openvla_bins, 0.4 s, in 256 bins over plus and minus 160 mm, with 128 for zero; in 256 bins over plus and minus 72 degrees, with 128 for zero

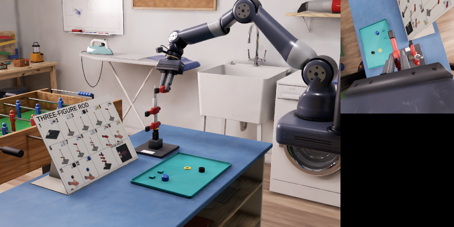R -25 -110 1826, -27 94 -22, -85 -12 51, 17. Base. Camera 1407, 0 -97 -26

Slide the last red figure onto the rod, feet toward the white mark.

122 106 145 134 126 127 22 128 128 128
